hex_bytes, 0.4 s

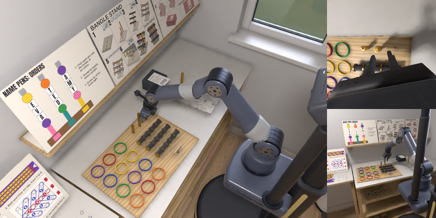R -105 1186 920, -30 95 11, 34 0 94, 35. Base. Camera 2078, 0 77 64, 100 0 0

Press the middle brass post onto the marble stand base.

8D07FE8B0800800800AE7800800800
